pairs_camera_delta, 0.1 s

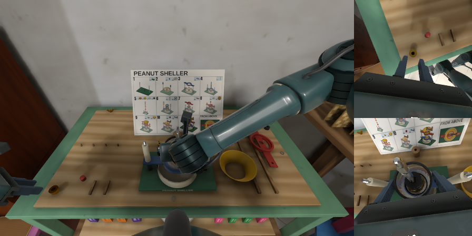R 1 100 502, -10 15 98, 99 -10 12, 96. L -433 208 460, 21 46 86, 86 34 -39, 29. Base. Head 0 40. Camera 550, 0 -77 -64

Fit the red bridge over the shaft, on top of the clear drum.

R: position x=+3 y=-3 z=-17 | base forward=+0 left=+0 turn_left=+0.0 | head pan=+0.1 tilt=+0.1
